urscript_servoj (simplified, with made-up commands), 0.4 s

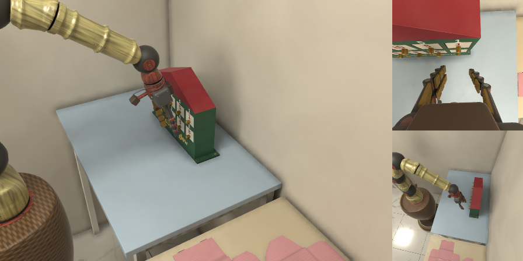R joints 24 2 20 102 3 40 -8, 561 -224 160, 26 -8 -96, -31 -95 0, 63. Torso joints 129. Base. Camera -149 -967 881, 61 54 -59, 67 -74 1
servoj([0.4154, 0.0356, 0.3482, 1.7773, 0.0483, 0.7048, -0.1372])
rq_move(132)
set_torso([0.129])
set_base([0.000, 0.000, 0.0000])

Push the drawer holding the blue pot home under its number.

servoj([0.3458, -0.1355, 0.3519, 1.9331, 0.0129, 0.7232, -0.0436])
rq_move(50)
set_base([0.000, 0.000, -0.0001])
